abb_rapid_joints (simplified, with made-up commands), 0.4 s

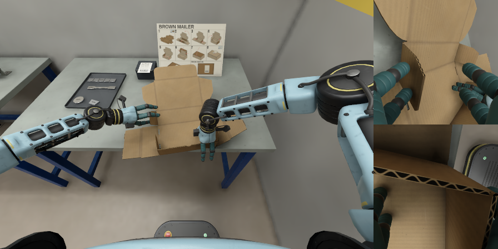R joints 99 19 -128 94 -84 54 62, 456 -77 862, 3 1 -100, -99 -14 -3, 112, tips 19 -66 131, 19 66 131, -19 66 131, -19 -66 131. L joints 59 61 -83 94 -44 22 -100, 561 157 945, 48 -75 -46, -18 -59 78, 62, tips 19 39 131, 19 -39 131, -19 -38 131, -19 39 131. Torso joints 741. Base. Head 0 52. Camera 127 1 1434, 61 0 -79, 0 -100 0
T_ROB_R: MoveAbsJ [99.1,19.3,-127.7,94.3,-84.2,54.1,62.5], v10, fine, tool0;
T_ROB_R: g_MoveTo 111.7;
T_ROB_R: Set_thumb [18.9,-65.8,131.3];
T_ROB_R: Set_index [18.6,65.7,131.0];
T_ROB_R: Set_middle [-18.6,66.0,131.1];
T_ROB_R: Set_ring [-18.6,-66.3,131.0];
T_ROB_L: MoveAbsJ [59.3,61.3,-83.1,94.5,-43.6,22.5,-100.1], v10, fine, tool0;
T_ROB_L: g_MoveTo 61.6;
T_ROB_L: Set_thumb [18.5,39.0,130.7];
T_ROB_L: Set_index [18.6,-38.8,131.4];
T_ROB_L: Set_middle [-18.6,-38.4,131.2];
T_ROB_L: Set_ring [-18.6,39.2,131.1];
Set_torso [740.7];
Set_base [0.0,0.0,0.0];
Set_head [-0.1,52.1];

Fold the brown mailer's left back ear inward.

T_ROB_R: MoveAbsJ [98.1,18.9,-127.2,92.6,-82.0,55.3,59.8], v20, fine, tool0;
T_ROB_R: g_MoveTo 100.6;
T_ROB_R: Set_thumb [16.9,-60.8,133.3];
T_ROB_R: Set_index [18.6,65.9,131.3];
T_ROB_R: Set_middle [-18.6,65.4,131.3];
T_ROB_R: Set_ring [-18.6,-58.3,133.9];
T_ROB_L: MoveAbsJ [95.6,48.1,-124.5,99.8,-100.2,6.0,-24.5], v500, fine, tool0;
T_ROB_L: g_MoveTo 61.9;
T_ROB_L: Set_index [18.6,-38.8,131.5];
T_ROB_L: Set_middle [-18.6,-36.6,131.4];
T_ROB_L: Set_ring [-18.6,39.8,131.0];
Set_torso [738.0];
Set_base [0.0,0.1,0.0];
